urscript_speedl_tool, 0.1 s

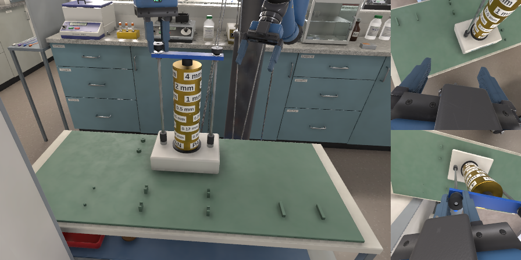R -91 177 646, 0 100 0, 94 0 33, 27. L 192 255 765, -31 82 -48, -84 0 54, 94. Base. Camera 547, 1 56 83, 100 -2 0

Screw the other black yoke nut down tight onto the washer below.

speedl(in_tool([0.000, 0.000, 0.000, 0.00, -0.01, 0.38]), a=5) # right
rq_move(155) # right
speedl(in_tool([0.000, 0.000, 0.000, 0.00, 0.00, 0.00]), a=5) # left
rq_move(0) # left
set_base([0.000, 0.000, 0.00])
